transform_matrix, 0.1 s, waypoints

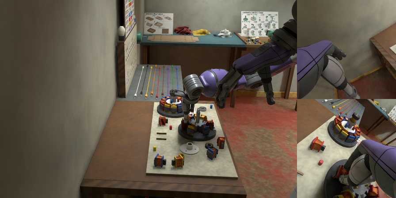R 473 -329 75, 0 2 -100, -8 -100 -2, 11, tips 15 27 124, 16 62 126, 7 44 64, -10 43 56. L 420 242 414, 0 0 -100, -100 0 0, 96, tips 15 12 123, 21 -106 124, 4 -106 125, -13 -107 122. Base. Camera 645 870 684, 0 -92 -39, -100 0 1
right matrix: 0.997 -0.080 0.004 0.473 -0.081 -0.996 0.023 -0.329 0.002 -0.023 -1.000 0.075; gripper: 0.011; thumb: 0.015 0.027 0.124; index: 0.016 0.062 0.126; middle: 0.007 0.044 0.064; ring: -0.010 0.043 0.056
left matrix: -0.002 -1.000 0.000 0.420 -1.000 0.002 -0.002 0.242 0.002 0.000 -1.000 0.414; gripper: 0.096; thumb: 0.015 0.012 0.123; index: 0.021 -0.106 0.124; middle: 0.004 -0.106 0.125; ring: -0.013 -0.107 0.122
base: 0.000 0.000 0.000

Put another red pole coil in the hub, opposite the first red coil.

right matrix: 0.998 0.056 0.036 0.483 0.056 -0.998 0.018 -0.299 0.037 -0.016 -0.999 0.115; gripper: 0.026; thumb: 0.015 0.017 0.124; index: 0.015 0.075 0.125; middle: 0.007 0.043 0.069; ring: -0.010 0.041 0.061
left matrix: -0.002 -1.000 0.000 0.421 -1.000 0.002 -0.002 0.241 0.002 0.000 -1.000 0.415
